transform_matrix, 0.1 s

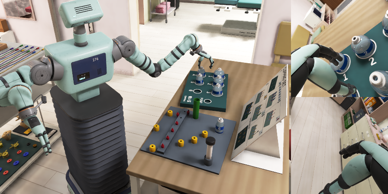R 428 -365 231, 0 0 -100, 100 0 0, 81, tips 13 -10 103, 18 89 104, 3 90 105. L 212 731 123, 0 1 -100, -61 -79 -1, 57, tips 13 -5 105, 20 -74 105, 5 -73 105. Base. Camera 1306 -506 925, -69 48 -53, 59 81 -3
right matrix: 0.000 1.000 -0.003 0.428 1.000 0.000 0.000 -0.365 0.000 -0.003 -1.000 0.231; gripper: 0.081; thumb: 0.013 -0.010 0.103; index: 0.018 0.089 0.104; middle: 0.003 0.090 0.105
left matrix: 0.794 -0.608 -0.005 0.212 -0.608 -0.794 0.011 0.731 -0.011 -0.006 -1.000 0.123; gripper: 0.057; thumb: 0.013 -0.005 0.105; index: 0.020 -0.074 0.105; middle: 0.005 -0.073 0.105
base: 0.000 0.000 0.000

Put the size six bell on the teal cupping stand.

right matrix: 0.000 1.000 -0.003 0.428 1.000 0.000 0.001 -0.365 0.001 -0.003 -1.000 0.232
left matrix: 0.763 -0.646 0.001 0.255 -0.646 -0.763 0.004 0.699 -0.002 -0.004 -1.000 0.126; gripper: 0.053; thumb: 0.013 -0.007 0.105; index: 0.020 -0.072 0.105
